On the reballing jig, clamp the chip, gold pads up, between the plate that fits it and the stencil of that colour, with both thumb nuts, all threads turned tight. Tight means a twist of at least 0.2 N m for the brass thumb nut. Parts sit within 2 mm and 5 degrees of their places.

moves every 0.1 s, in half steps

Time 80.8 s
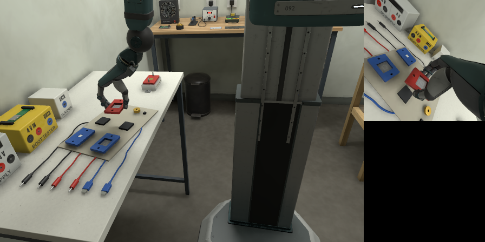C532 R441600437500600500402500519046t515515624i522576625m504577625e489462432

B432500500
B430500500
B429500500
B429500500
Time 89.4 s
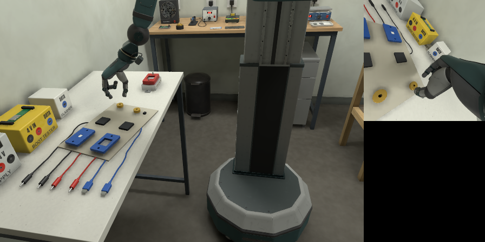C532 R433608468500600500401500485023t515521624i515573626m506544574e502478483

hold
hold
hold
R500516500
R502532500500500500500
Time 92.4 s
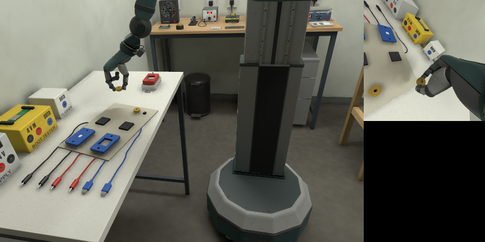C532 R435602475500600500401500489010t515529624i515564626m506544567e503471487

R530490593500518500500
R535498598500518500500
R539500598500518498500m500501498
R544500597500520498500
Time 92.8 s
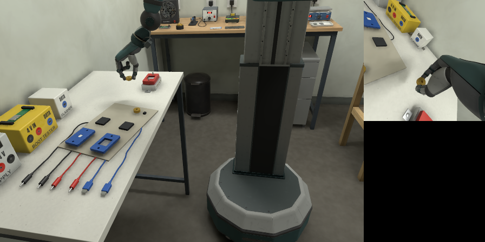C532 R442600494500600500400500502010t515529624i515564626m506544564e504466497

R548500596500520500500
R552500593500520500500
R555500591500520500500
R554502583500518500500
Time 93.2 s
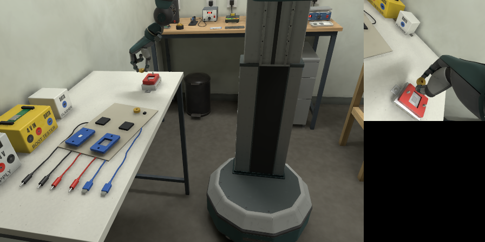C532 R451600511500600500401500515011t515529624i515564626m506545563e506463509

R550506572500516498500
R534516549500510498500
R518522526500506500500
R506518511
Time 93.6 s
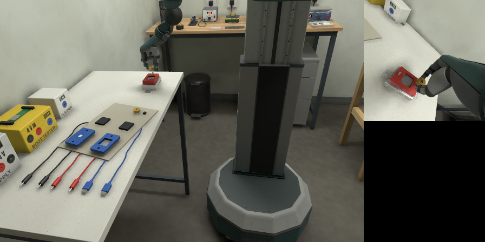C532 R460603524500600500403500525011t515529624i515564626m506545563e507465516

hold
R502500502
hold
hold
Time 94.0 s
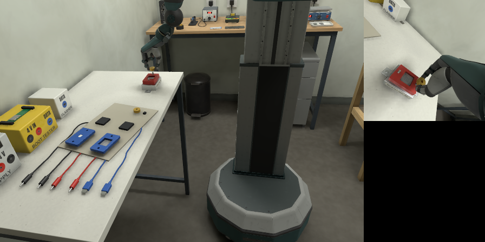C532 R461604524500600500403500525011t515529624i515564626m506545563e507465516

hold
Rt502511497i501489497
hold
hold
R500502500
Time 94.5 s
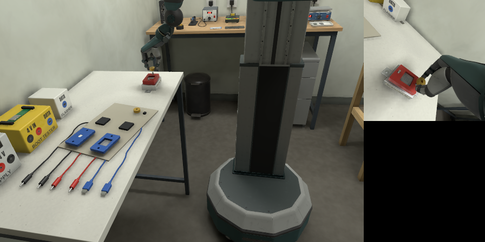C532 R461604524500600500403500525011t515529624i515564626m506545563e507465516

R500506500
R500508500
R500508500
R500508500
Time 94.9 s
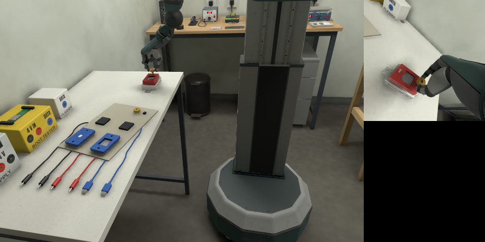C532 R461606524500600500403500525011t515529624i515564626m506545563e506467516

R500508500
R500508500
R500508500
R500506500
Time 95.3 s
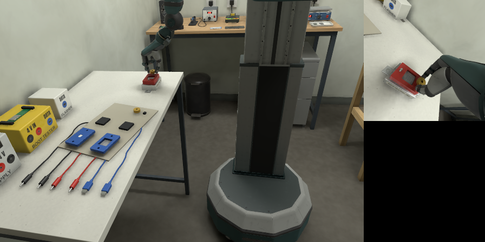C532 R461608524500600500403500525011t515529624i515564626m506545563e506468517

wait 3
Rt501506499i501494499
Rt501500500i500500501
Rt500498500i500502500
Rt500496500i500504500
Rt500490500i500511499m500500502
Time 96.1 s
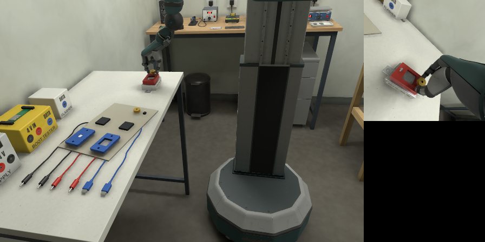C532 R460608524500600500403500525015t515525624i515567626m506545563e506469517

Rt500486500i500515499m500497504
Rt500490500i500511499m500498507
Ri500505500m500499507
Rt500499500m500501506
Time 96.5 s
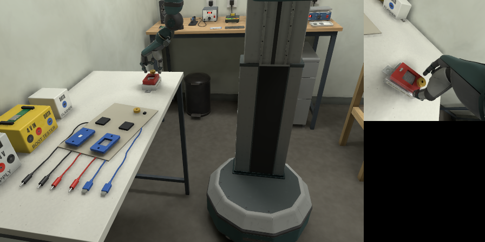C532 R461608524500600500403500525032t515514624i515580625m506542571e506469517

Rm500501504
R502500498
R506498499
R508498499m500500501
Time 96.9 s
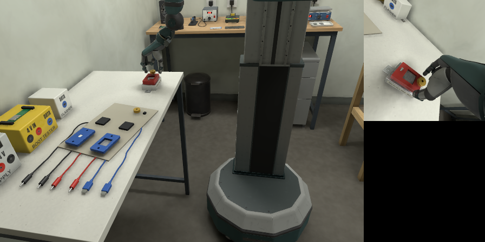C532 R461608524500600500403500525032t515514624i515580626m506543573e506469517

R509498497
R514498501500500500500
R527498509500502500500
R538500515500506500500
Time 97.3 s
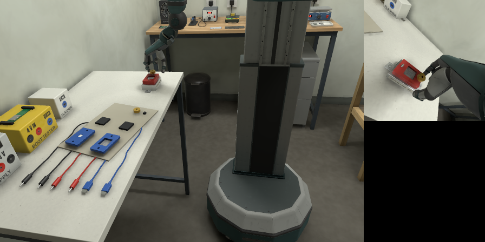C532 R464607525500600500403500526032t515514624i515580626m506543574e506468517

R545500520500508500500
R542500503500504500500i501497500
R528500470500494500500
R503500448500488498500i500499500
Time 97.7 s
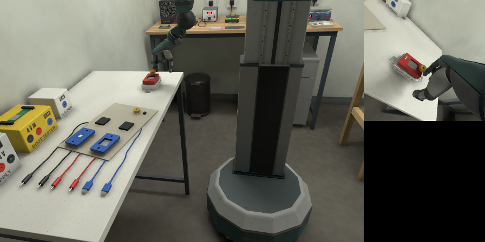C532 R473607523500600500404500527031t515514624i514577625m506543574e507467519

R476500443500486500500
R458502462500488500500i501504500
R458502495500496500500i501506500
R475500526500504500500i500502500
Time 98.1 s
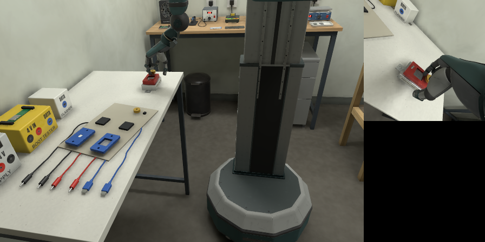C532 R466608518500600500402500521032t515514624i515579625m506543574e505467513

R496498546500510500500
R518500548500512500500i499499500
R538500539500512500500
R545500512500506500500i499492500
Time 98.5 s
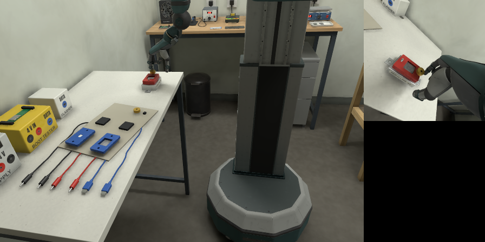C532 R470607527500600500404500529033t515514624i515581625m506543574e507467519

R531500473500496500500i500493500
R505500450500488500500i500498500
R475500445500486500500i501501500
R460502464500490500500i502505500
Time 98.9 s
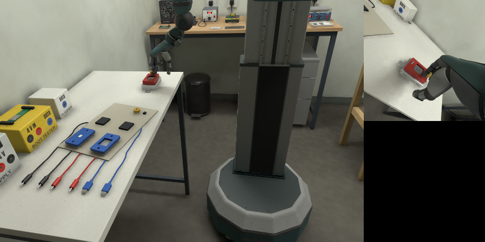C532 R469607518500600500402500522030t515514624i515576625m506543574e506467515

R460502495i501507500
R477500524500504500500i500502500
R496498546500510500500
R518500548500512500500
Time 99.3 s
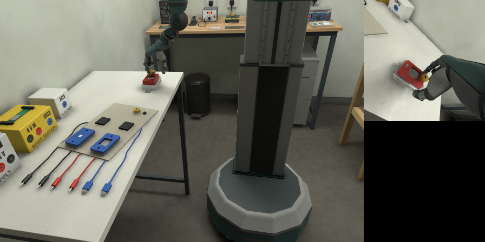C532 R465607522500600500403500524034t515514624i516583625m506543574e506468516

R540500540500512500500i499495500
R545500512500506500500i499493500
R531500473500496500500i500493500
R505502450500488498500i500498500
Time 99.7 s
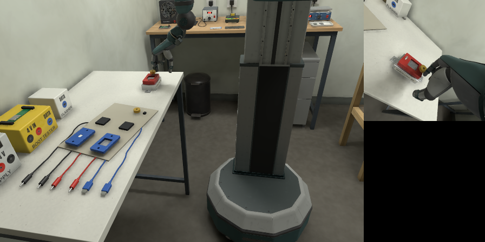C532 R473608523500600500404500527031t515514624i514577625m506543574e507467518

R475502445500486498500i501501500
R460500464500490500500
R460500495i501506500
R477500524500504500500
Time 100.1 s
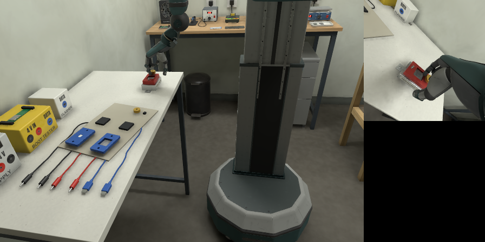C532 R466608519500600500402500521032t515514624i515579625m506543574e505468513

R496500546500510500500i500501500
R518500548500512500500
R540500540500512500500i498496500
R545500512500506500500i499492500
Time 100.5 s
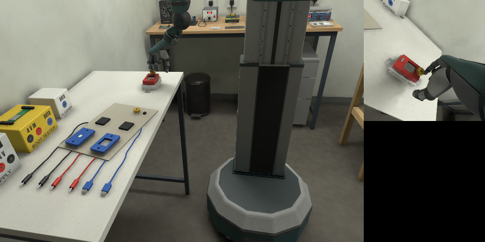C532 R470608527500600500404500529033t515514624i515582625m506543574e507467519

R531500473500496500500i500493500
R505500450500488500500i500498500
R475502445500486500500i501501500
R460502464500490500500
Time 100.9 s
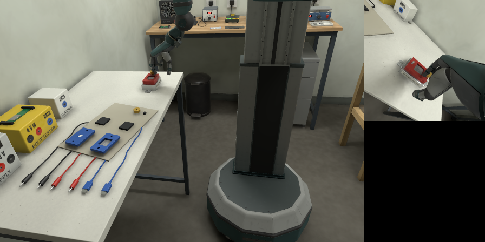C532 R470608518500600500402500522031t515514624i515576625m506543574e506467515

R460502495i501506501
R477500524500504500500i500502500
R498498546500510500500
R518500548500512500500
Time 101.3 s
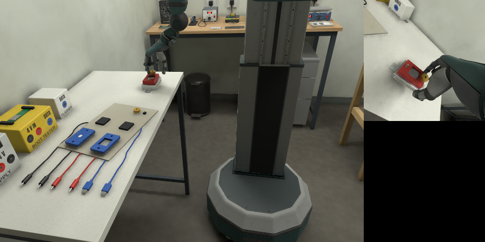C532 R466608523500600500403500525035t515514624i516585625m506543574e506468516

R539500542500512500500i499495500
R545500512500506500500i499492500
R532500471500496500500i500493500
R505500448500488498500i500499500
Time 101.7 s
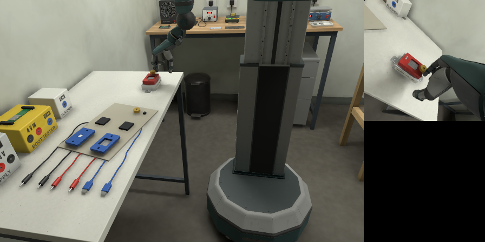C532 R473608523500600500404500527031t515514624i514576625m506543574e507467518

R475500445500486498500
R460502464500490500500
R460502497i501505500
R477500526500504500500i500502500
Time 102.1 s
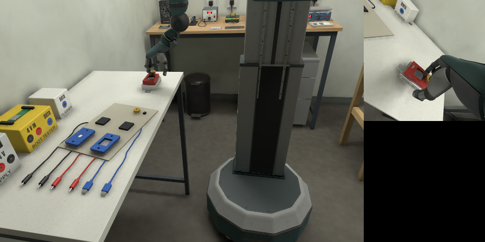C532 R466608519500600500402500521032t515514624i515579625m506543574e505468513

R498498546500510500500
R518500548500512500500i499500500
R539500542500512500500i499495500
R545500512500506500500i499492500
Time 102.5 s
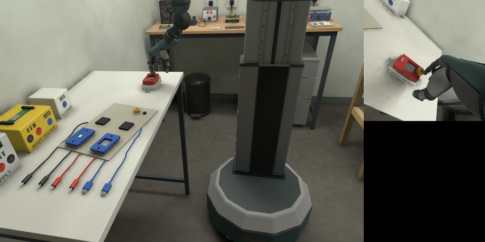C532 R469608526500600500404500528034t515514624i515584625m506543574e507468519

R532500471500496500500i500493500
R505500448500488500500i500499500
R475502445500486500500
R460502464500490500500
